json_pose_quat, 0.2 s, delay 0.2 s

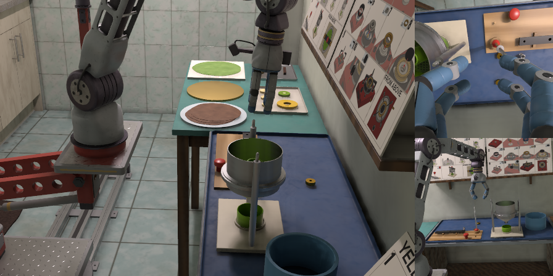R 781 -274 252, -9 0 -100, 5 100 0, 39, tips 18 -27 147, 18 28 147, -18 27 147, -18 -28 146. Camera 694 -1388 675, -3 91 -42, 100 4 2
{"arm": {"position": [0.781, -0.274, 0.252], "rotation": [0.044, -0.026, -0.999, -0.001], "gripper": 0.039, "thumb": [0.018, -0.027, 0.147], "index": [0.018, 0.028, 0.147], "middle": [-0.018, 0.027, 0.147], "ring": [-0.018, -0.028, 0.146]}}

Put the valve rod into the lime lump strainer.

{"arm": {"position": [0.788, -0.235, 0.220], "rotation": [0.005, -0.002, -1.000, 0.000], "index": [0.018, 0.027, 0.147], "ring": [-0.018, -0.027, 0.146]}}
